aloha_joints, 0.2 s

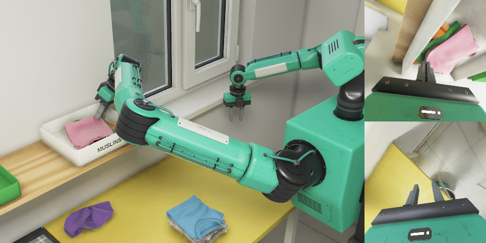R joints 100 37 -115 82 101 -73 -109, 682 -256 943, 0 0 -100, -50 -87 0, 34. L joints 119 41 -116 81 81 -83 -120, 745 387 1168, 36 37 -85, -43 88 20, 3. Torso joints 649. Base. Camera -458 1077 1907, 65 -58 -49, -67 -75 0
[2.075, 0.724, -2.016, 1.410, 1.407, -1.454, -2.098, 0.03, 1.752, 0.642, -2.012, 1.423, 1.771, -1.266, -1.902, 0.31, 0.649, 0.000, 0.000, 0.000]

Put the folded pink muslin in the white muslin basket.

[2.075, 0.723, -2.016, 1.408, 1.408, -1.453, -2.099, 0.04, 1.752, 0.642, -2.012, 1.423, 1.771, -1.266, -1.902, 0.31, 0.649, 0.000, 0.000, 0.000]
